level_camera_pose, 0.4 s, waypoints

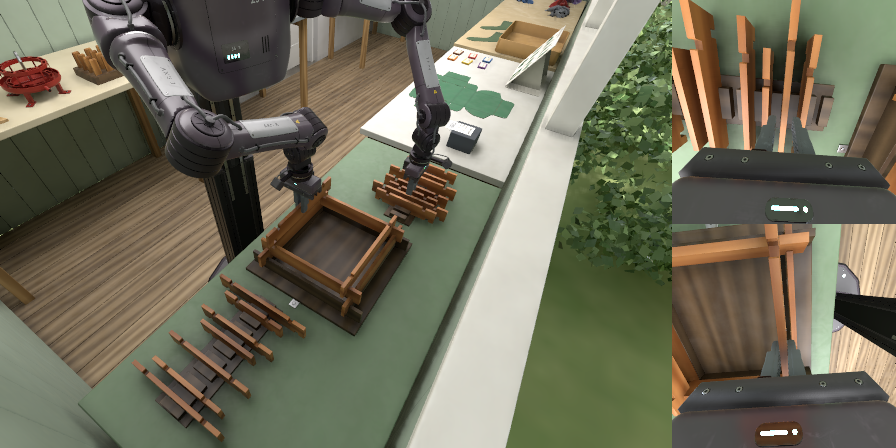R -65 704 723, 0 100 0, -84 0 54, 9. L 305 771 901, 0 100 0, -53 0 -85, 22. Base. Camera 850, 4 73 68, 100 -5 0
R484676431500600500416500554009 L576693475500600500447500415022 B500500500

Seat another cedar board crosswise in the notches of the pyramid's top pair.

R484676431500600500416500554000
